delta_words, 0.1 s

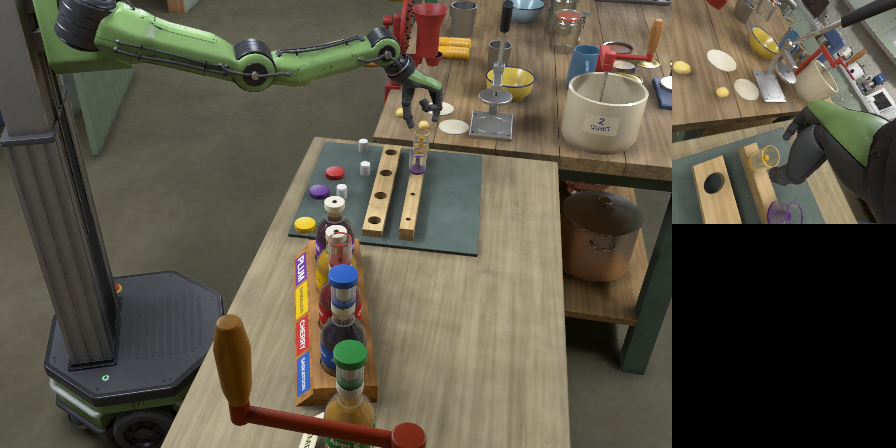R 200 819 1531, 8 98 -16, 90 0 44, 32, tips 15 14 124, 15 79 125, 7 44 74, -10 41 66. Base. Camera 941, 0 59 81, 100 1 0

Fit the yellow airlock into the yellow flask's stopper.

R down 4 tipaway 0 close 1t500502500i500499500m500500499r500500500
